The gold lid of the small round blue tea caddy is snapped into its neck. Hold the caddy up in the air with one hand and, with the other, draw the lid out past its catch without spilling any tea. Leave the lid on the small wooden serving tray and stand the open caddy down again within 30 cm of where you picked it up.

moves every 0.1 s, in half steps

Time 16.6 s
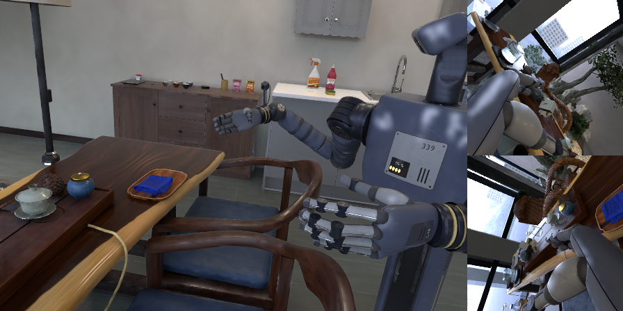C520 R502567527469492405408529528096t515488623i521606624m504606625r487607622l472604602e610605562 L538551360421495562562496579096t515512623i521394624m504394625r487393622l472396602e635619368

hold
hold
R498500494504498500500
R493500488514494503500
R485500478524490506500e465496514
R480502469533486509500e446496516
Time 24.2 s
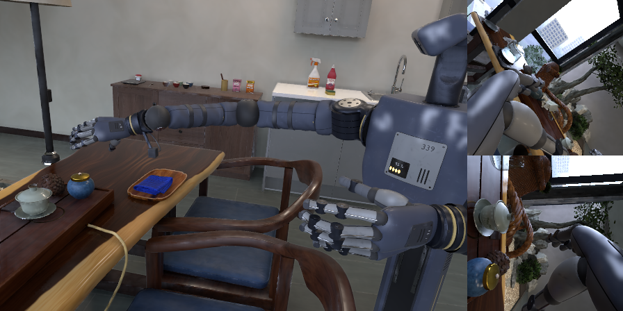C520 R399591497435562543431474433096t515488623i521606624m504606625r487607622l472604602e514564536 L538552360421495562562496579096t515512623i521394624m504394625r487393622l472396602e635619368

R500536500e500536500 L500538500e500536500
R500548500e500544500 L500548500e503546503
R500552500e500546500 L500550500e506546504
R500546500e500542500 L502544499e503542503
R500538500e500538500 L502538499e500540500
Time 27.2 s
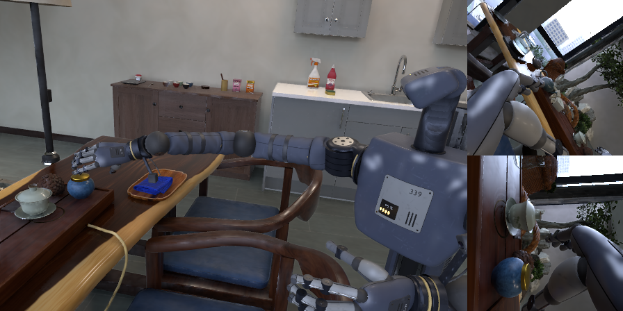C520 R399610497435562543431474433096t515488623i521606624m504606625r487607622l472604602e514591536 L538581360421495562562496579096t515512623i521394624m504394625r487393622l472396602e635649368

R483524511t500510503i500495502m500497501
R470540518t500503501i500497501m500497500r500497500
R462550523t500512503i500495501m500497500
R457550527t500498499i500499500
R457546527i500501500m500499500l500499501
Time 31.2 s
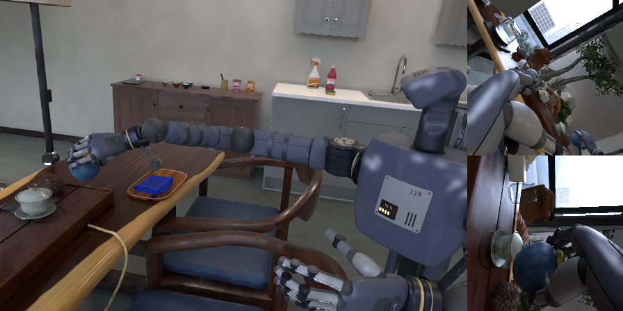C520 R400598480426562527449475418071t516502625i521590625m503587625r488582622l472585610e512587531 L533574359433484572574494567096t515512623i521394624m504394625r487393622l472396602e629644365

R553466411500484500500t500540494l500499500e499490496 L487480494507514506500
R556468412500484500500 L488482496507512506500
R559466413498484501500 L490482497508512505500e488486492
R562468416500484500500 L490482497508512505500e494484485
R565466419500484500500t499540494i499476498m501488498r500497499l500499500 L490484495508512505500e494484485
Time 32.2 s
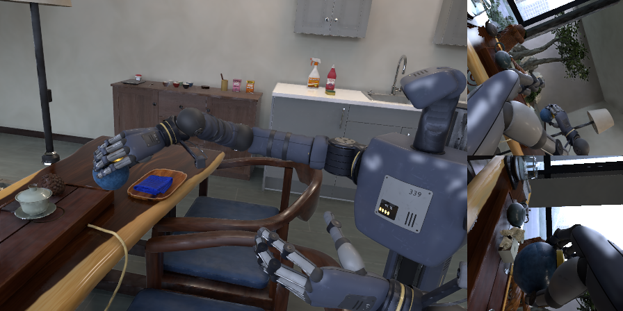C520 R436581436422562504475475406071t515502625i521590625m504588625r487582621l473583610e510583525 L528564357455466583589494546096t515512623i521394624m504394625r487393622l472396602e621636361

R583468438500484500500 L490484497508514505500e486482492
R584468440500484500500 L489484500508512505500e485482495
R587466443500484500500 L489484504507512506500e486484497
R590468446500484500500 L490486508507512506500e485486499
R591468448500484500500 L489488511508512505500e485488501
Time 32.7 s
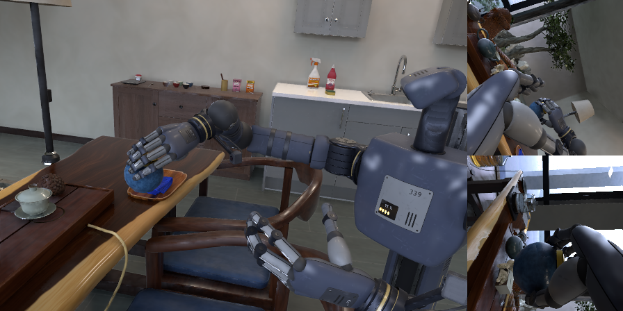C520 R459573419422562492490475404071t515502625i521590625m504587625r487582621l473583610e508579520 L525560358468458585594496534096t515512623i521394624m504394625r487393622l472396602e617631360

R590468450499484498500 L490488513508512505500e485490501
R593470451499484498500 L492492514507512506500e488492502
R593470453500484500500 L495496515507512506500e493494503
R593468453500484500500t499540495r500498500 L497498514506510504500e494496502
R593468453500484500500 L496498512505508502500e496498501
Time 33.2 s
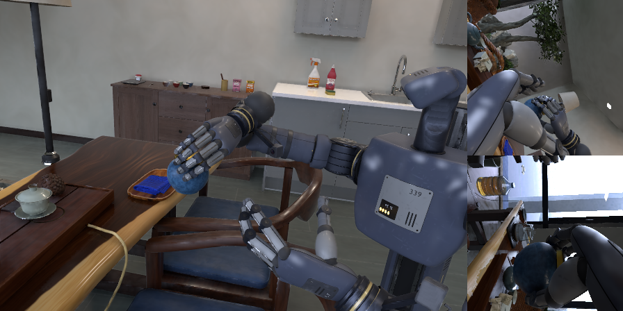C520 R485565405424562480504475403071t515502625i521590625m504587625r487583621l473583610e507574510 L523558362479451585597499523096t515512623i521394624m504394625r487393622l472396602e614629360

R593470453500482500500 L495500510503506503500e497498499
R593470453500484500500 L499500509503506503500e499498498
R593470453500484500500 L500498506e501498497
R591470452500484500500 L500498504503502501500e503498497
R584476452500484500500 L501500502
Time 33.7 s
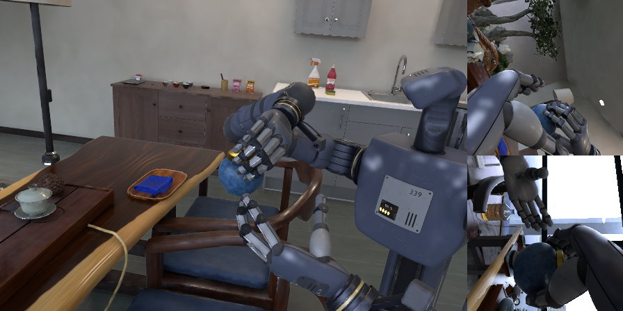C520 R510558392428562469520475405071t514502625i521590625m504588625r487583621l473583610e508567496 L523558364483448584598500520096t515512623i521394624m504394625r487393622l472396602e614629360

R571482455497486499500
R551490465497492499500
R531494480500494500500
R513498490
R504498499
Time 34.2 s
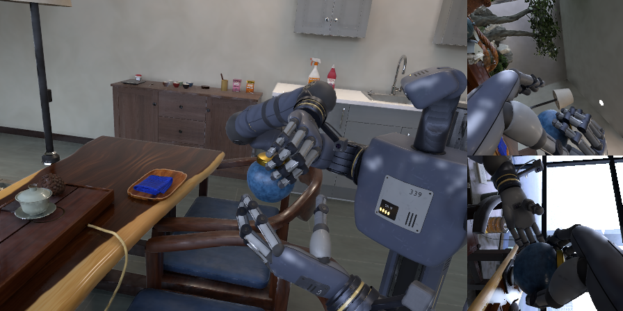C520 R520556384431562464526474407071t514502625i521590625m504588625r487583621l473583610e510564487 L523558364483448584598500520096t515512623i521394624m504394625r487393622l472396602e614629360

hold
hold
L501498504t500499500i500501500m500501500r500501500l500501500
Rt502540495r501497500 L498498518t500496501i500502501r500504500l500502501e505500496
L495496536t500483504i500508503m500505501l500502501e510500492
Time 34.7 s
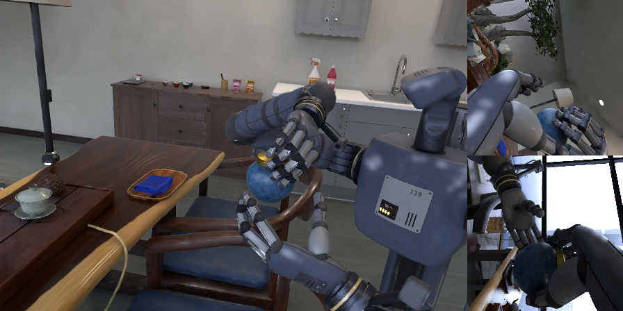C520 R520556384431562464526474407071t514502625i521590625m504587625r488583621l473583610e509564487 L522558366483448584598500520096t515510624i521396625m504395625r488396622l472397603e615629360

L494494556t500498501i500502501m500503500l500502502e504506500
L493494569498502501500
L493494565l500501500
L494496552
L495496538e501502502
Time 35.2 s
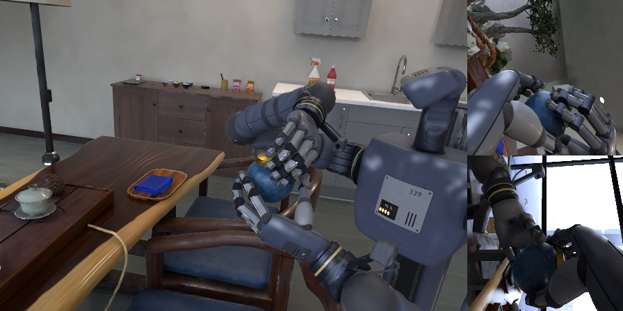C520 R520556385431562464526474407071t515502625i521590625m504587625r488582622l473583610e509564487 L520557382484449584598500519095t515508624i521398625m504397625r488397622l473402605e614631362

L497498527e504498494
L499498515
hold
hold
hold
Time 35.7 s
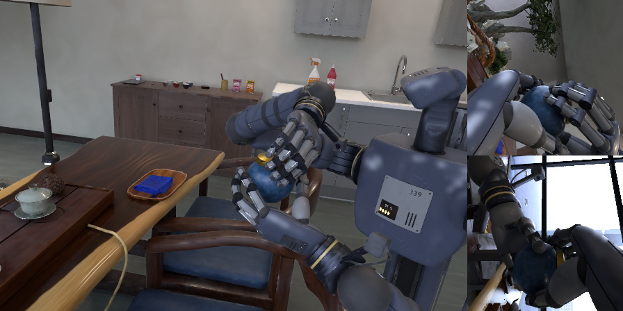C520 R520556385431562464526474407071t515502625i521590625m504587625r488582622l473583610e509564487 L520557385484449584598500519096t515508624i521398625m504397625r487397622l473402605e615631361

Lt500495500i500503500m500505500r500505500l500506503
hold
Lt500495500i500504500m500505500r500505500
Lt500496500i500504500m500505500r500505500l500505501
Lt500495500i500504500m500505500r500505500l500505501
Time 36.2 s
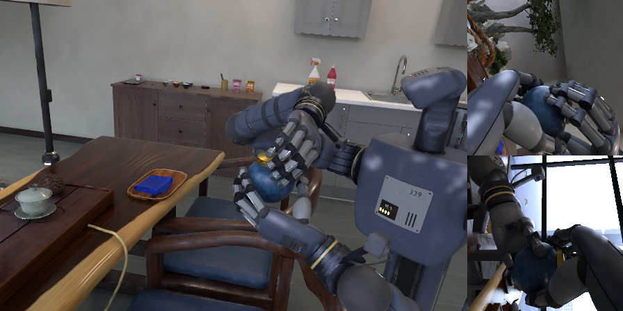C520 R520556385431562464526474407071t515502625i521590625m504587625r488582622l473583610e509564487 L520557385484449584598500519083t515502624i521404626m504404625r488404622l473412609e615631361

Lt500495500i500504500m500505500r500505500l500504500
Lt500495500i500504500m500505500r500505500l499501499
Lt500495500i500504500m500505500r500505500l499498499
Rm502489499r499498500 Lt500492500m500502500r500503500l499492498
Lt501476500i500510501m500506500
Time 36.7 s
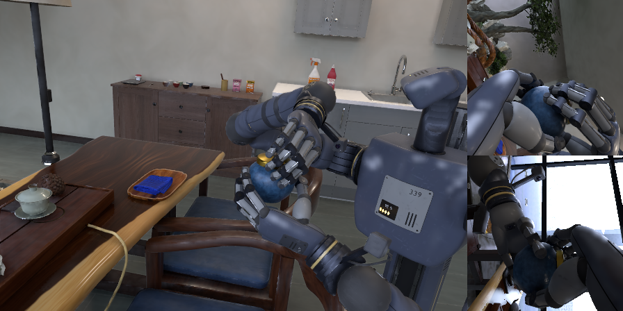C520 R520556384431562464526474407072t515502625i521590625m504588625r488583622l473583610e509564487 L520557385484449584598500519075t515497624i521407625m504408625r488411622l473414610e615631361

Lt502462495i499518500m500510499
Lt502460494i499520500m500512499
Lt502460493i499522500m500514499r500503500l500501500
Lm501515499r500506500
Ll500502500
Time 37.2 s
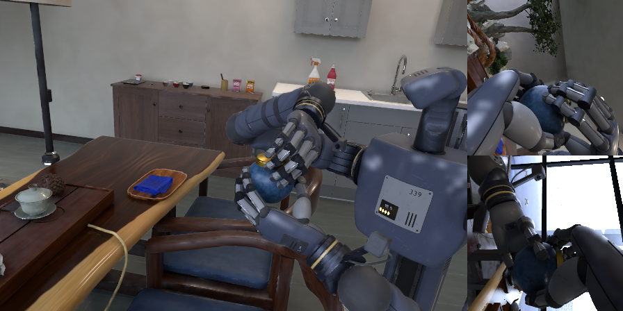C520 R520556384431562464525474407072t515502625i522590625m505588625r487583622l473583610e509564487 L520557385484449585598500519071t516494625i521408626m504407625r487412621l473411609e615631361

Lt501461493r501506500
hold
R503498501t501534497i498480499m500490499
Rt500514500i499492500m500496500r500499500
Rt500499500i500501500m500501500r500501500
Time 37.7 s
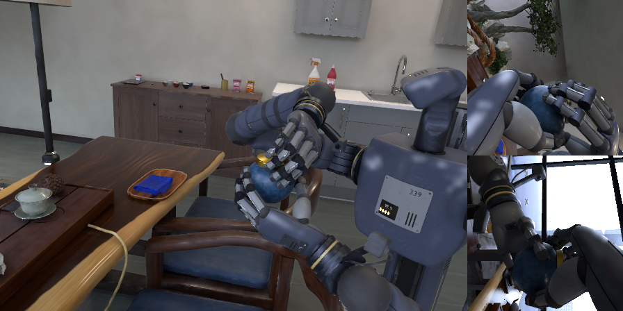C520 R520556384431562464526474407073t515501625i521590625m504588626r487583622l473583610e509564487 L520557385484449585598500519071t516494625i522409626m504408625r487412622l473412609e615630361

Rt500498500i500502500m500502500r500502500l500502500
Rt500497500i500503500m500503500r500503500l500504500
Rt500497500i500504500m500504500r500504500l501503500
Rt500492499i500509500m500511500r500514500l500513496
Rt500495500i500507500l500513495
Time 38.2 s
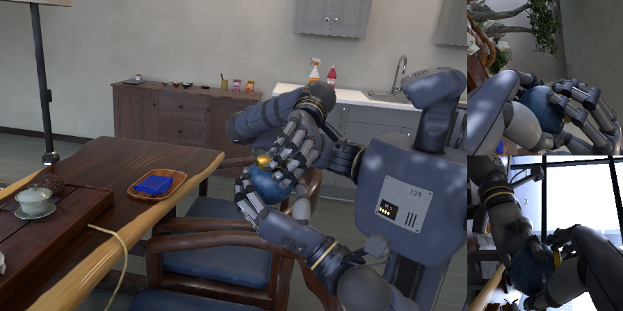C520 R520556385431562464526474407088t515494624i522598625m504596626r487593622l473593608e509564487 L520557384484449584598500519071t515494625i522409626m504408625r487412622l473412609e615631361

Ri499505500r500512500
Rl500505498
hold
R500498500503500497500e503490501
R500494500507500491500
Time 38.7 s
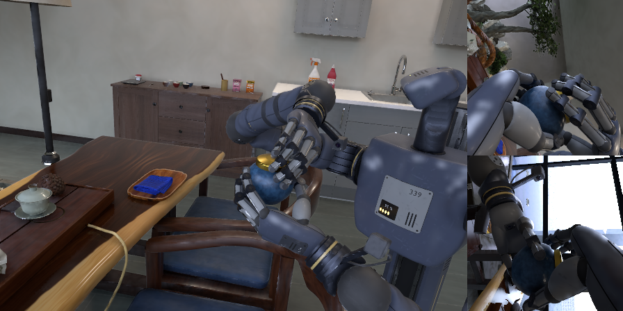C520 R520556385432564465525475406093t515493624i521601625m504600625r487601622l472601604e510563487 L520557384484449584598500519071t515494625i522409626m504408625r487412622l473412609e615631361

R500490500511498483500
R500488500513498478500
R500486500516498475500
R500484500520496473500
R500482500521496471500
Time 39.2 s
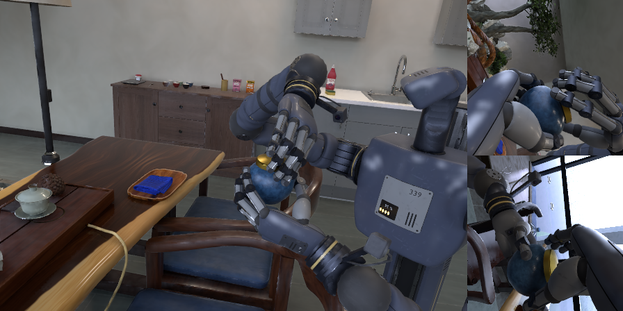C520 R520553385449582475523484404093t515493625i521601625m504600625r487601622l472601604e512559482 L520557385484449584598500519071t515494625i522409626m504408625r487412622l473412609e615631361

R499484498521496471500
R499486498519496471500
R499484498519496471500
R497486499519498471500
R497486499519498471500
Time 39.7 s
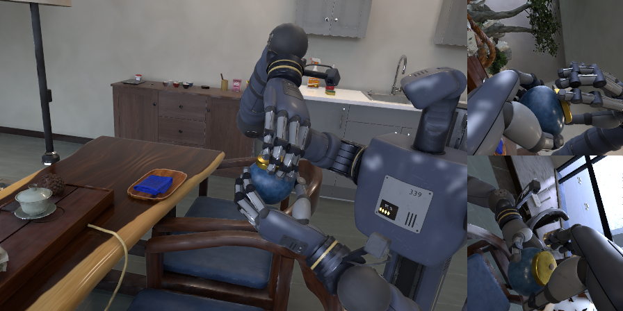C520 R520550385476597490523496403093t515493625i521601625m504600625r487601622l472601604e516554473 L520557384484449584598500519071t515494625i522409626m504408625r487412622l473412609e615631361

R499486498519496471500
R500488500516496475500
R500492500512498482500
R500494500510500487500
R500496500506500493500
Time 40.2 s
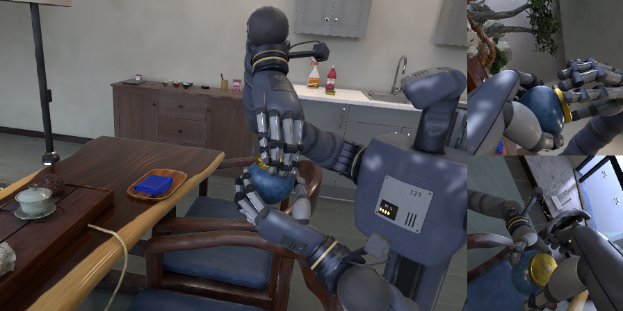C520 R521548385495600503525504403093t515493625i521601625m504600625r487601622l472601604e522550465 L520557384484449584598500519071t515494625i522409626m504408625r487412622l473412609e615631361

hold
Lt503461493i497521500
hold
hold
R497502497501500497500t500504500i500495500m500495500r500496500l500499501
